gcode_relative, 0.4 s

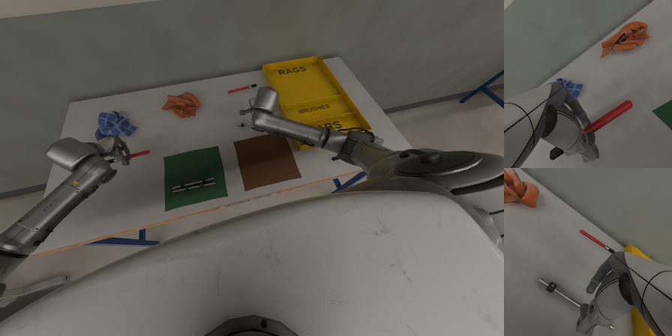R 646 -207 839, 0 0 -100, 99 -12 0, 9, tips 17 33 123, 18 69 124, 7 47 80, -11 43 72. L 593 356 861, 0 0 -100, -100 -1 0, 2, tips 18 -39 122, 19 -64 123, 7 -48 68, -11 -46 61. Base. Camera 114 -18 1462, 41 -14 -90, -31 -95 0

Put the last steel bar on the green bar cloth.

T1 G91 G1 X0.7 Y-0.3 Z-5.5 A0.2 B-0.1 C0.3 S12.5
T1 M100 (thumb) -0.3 -2.9 0.0
T1 M100 (index) 0.1 1.6 0.1
T2 G91 G1 X0.0 Y0.0 Z0.0 A0.0 B0.0 C0.0 S0.0
